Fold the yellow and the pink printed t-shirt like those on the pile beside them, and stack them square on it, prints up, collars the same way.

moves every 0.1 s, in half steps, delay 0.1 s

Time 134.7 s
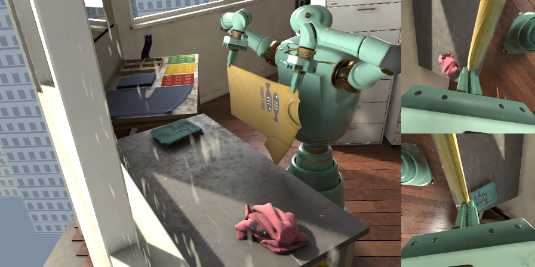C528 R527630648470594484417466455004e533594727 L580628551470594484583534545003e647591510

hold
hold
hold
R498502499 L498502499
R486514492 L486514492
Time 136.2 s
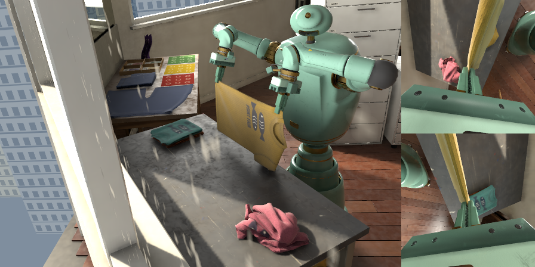C528 R511647639472595486416469455004e524603719 L564645542472595485583532545003e636601506

R466534483500500497500 L467536481501500498500
R465534480 L467536481501500498500
R465536480500500500500 L467536481501500498500
R467536481501500498500 L467536481501500498500
R467534481 L465536480501500498500
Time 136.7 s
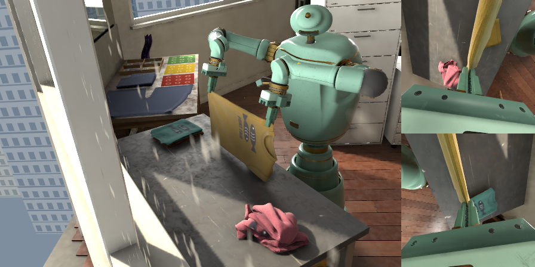C528 R502657634475596486416471454004e519609714 L554655537475596486584529546003e629607505

R464534482501500498500 L466534483501500498500
R464534482 L467534481
R467534481501500498500 L467536481501500498500
R467534481 L467536481
R467536481500500497500 L467534481501500498500
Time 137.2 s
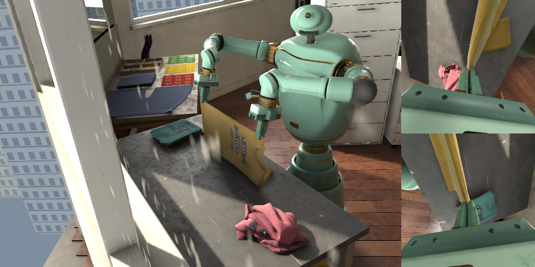C528 R492667629477597488415474454004e516614707 L545665531477597488585526546003e622614506

R464536482 L467536481501500498500
R465534480501500498500 L466536483501500498500
R465534480501500498500 L464534482
R467534481 L467534481501500498500
R466534483500500500500 L467534481
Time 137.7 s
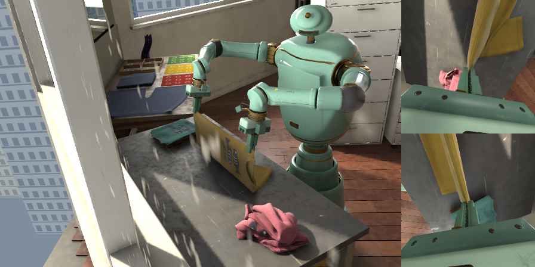C528 R483677624480597489414477454004e513620700 L535676526480597489585523546003e615620508

R464534482501500498500 L466534483501500498500
R465534480501500498500 L466536483
R465534480501500498500 L465536480501500498500
R468530482 L469532481
R481518489500500500500 L483518490
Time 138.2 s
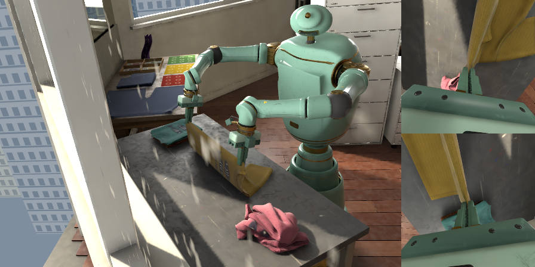C528 R473687619482598491414480453004e511626690 L526686521482598490586520547003e606626512

L494504498
R502496501
L502498501500500500500
hold
hold
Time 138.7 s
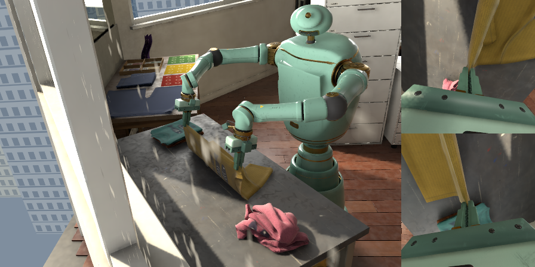C528 R471690617482598491414480453004e511628688 L523688520482598490586520547003e604628513

hold
R502496501
hold
R500498500
Re500494497
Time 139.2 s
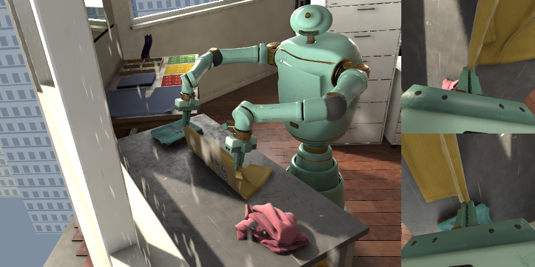C528 R471689617482598491414480453004e511628688 L523688520482598490586520547003e604628513

hold
hold
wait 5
R503498502 L502498501
R505498503 L503498502 B502500500
R507498505 L508498503 B503500500
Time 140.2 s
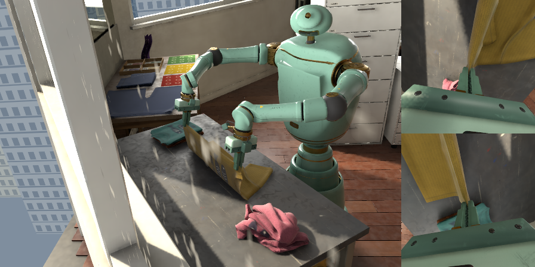C528 R471689617482598491414480453004e511627688 L523688520482598490586520547003e604628513

R509500504 L509500504 B505500500
R514500508 L514498508 B507500500
R515498510 L516498509 B508500500
R517498510 L519500508 B510500500
R520498509 L520498509e513490492 B511500500
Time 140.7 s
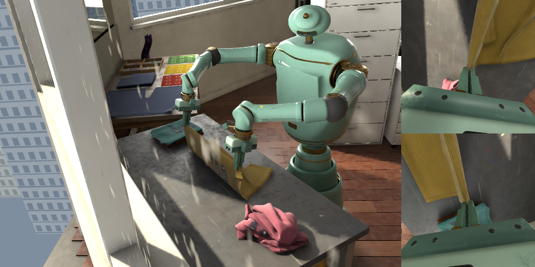C528 R471689617482598491414480453004e509627689 L523688520482598490586520547003e604628510

R521500512 L521498512 B512500500
R524500515 L524500515 B513500500
R526498516 L527500514 B515500500
R527500514 L528500515 B515500500
R528500515 L528498515 B516500500
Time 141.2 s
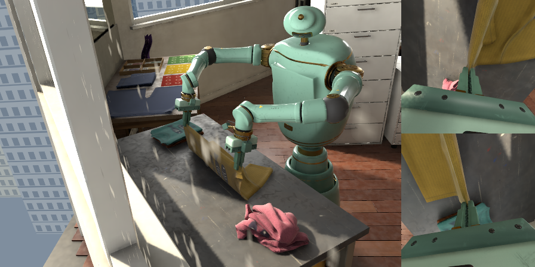C528 R471689617482598490414480453004e503626691 L523688520482598490586521547003e602626504

R530500516 L530498516 B516500500
R530498516 L530498516 B516500500
R530498516 L530500516 B517500500
R530498516 L530498514 B517500500
R527500517 L527500514 B516500500
